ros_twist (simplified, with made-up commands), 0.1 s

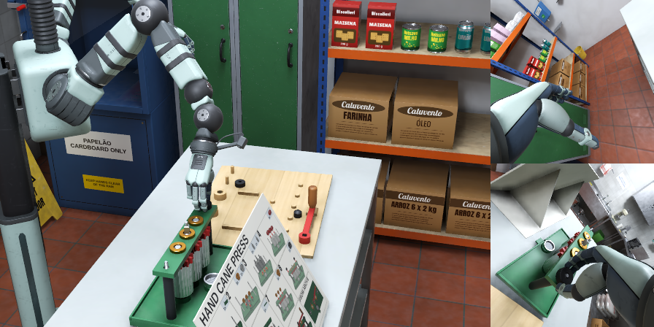R 310 -540 161, 0 -1 -100, -60 -80 1, 28, tips 12 16 104, 20 57 105, 5 55 106, -8 34 56. L 489 276 246, 0 0 -100, -100 0 0, 81, tips 13 10 103, 18 -89 104, 3 -89 105, -11 -90 102. Base. Camera -88 -1901 1013, 31 83 -47, 93 -36 -3

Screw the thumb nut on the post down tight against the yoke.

right_twist: {linear: {x: 0.004, y: 0.009, z: 0.008}, angular: {x: 0.00, y: 0.01, z: -0.69}}
right_gripper: {position: 0.008}
right_thumb: {thumb_x: 0.010, thumb_y: 0.060, thumb_z: -0.020}
right_index: {index_x: 0.001, index_y: -0.030, index_z: -0.010}
right_middle: {middle_x: 0.000, middle_y: -0.030, middle_z: -0.008}
right_ring: {ring_x: 0.000, ring_y: 0.000, ring_z: 0.000}
left_twist: {linear: {x: 0.000, y: 0.000, z: 0.000}, angular: {x: 0.00, y: 0.00, z: 0.00}}
left_gripper: {position: 0.081}
left_thumb: {thumb_x: 0.000, thumb_y: 0.000, thumb_z: 0.000}
left_index: {index_x: 0.000, index_y: 0.000, index_z: 0.000}
left_middle: {middle_x: 0.000, middle_y: 0.000, middle_z: 0.000}
left_ring: {ring_x: 0.000, ring_y: 0.000, ring_z: 0.000}
cmd_vel: {linear: {x: 0.000, y: 0.000}, angular: {z: 0.00}}
